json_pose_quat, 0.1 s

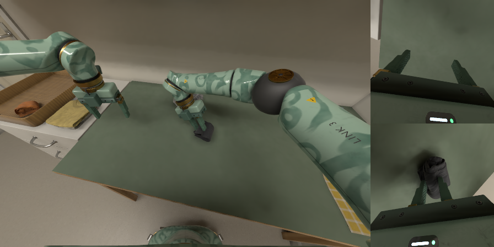R 520 -63 836, -26 -46 -85, -41 -75 53, 28. L 516 273 920, -1 -1 -100, 3 -100 1, 100. Base. Head 0 50. Camera 194 0 1253, 64 0 -77, 0 -100 0
{"right": {"position": [0.520, -0.063, 0.836], "rotation": [0.266, 0.931, -0.238, -0.072], "gripper": 0.028}, "left": {"position": [0.516, 0.273, 0.920], "rotation": [0.007, 1.000, 0.013, -0.005], "gripper": 0.100}, "base": [0.000, 0.000, 0.000], "head": [0.000, 0.874]}

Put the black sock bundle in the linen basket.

{"right": {"position": [0.521, -0.062, 0.843], "rotation": [0.259, 0.933, -0.239, -0.070]}, "left": {"rotation": [0.007, 1.000, 0.012, -0.005]}}
